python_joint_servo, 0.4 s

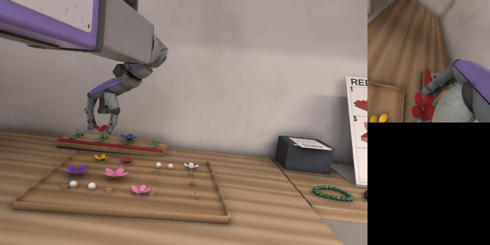R joints 0 87 200 40 -80 -82, 742 126 80, 1 5 -100, 22 97 5, 37, tips 15 19 122, 24 69 123, 6 73 123, -8 31 77, -18 32 69. Torso joints 627. Base. Camera 77 -215 225, 97 18 -16, 20 -98 9
arm.servo_j([-0.005, 1.524, 0.200, 0.690, -1.390, -1.423])
arm.gripper.move(0.037)
arm.move_thumb(0.015, 0.019, 0.122)
arm.move_index(0.024, 0.069, 0.123)
arm.move_middle(0.006, 0.073, 0.123)
arm.move_ring(-0.008, 0.031, 0.077)
arm.move_little(-0.018, 0.032, 0.069)
torso.move(0.627)
base.move(0.000, 0.000, 0.000)

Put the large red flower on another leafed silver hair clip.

arm.servo_j([-0.110, 1.526, 0.267, 0.696, -1.367, -1.400])
arm.gripper.move(0.036)
arm.move_thumb(0.015, 0.020, 0.122)
arm.move_middle(0.006, 0.072, 0.123)
arm.move_ring(-0.009, 0.031, 0.076)
arm.move_little(-0.017, 0.032, 0.070)
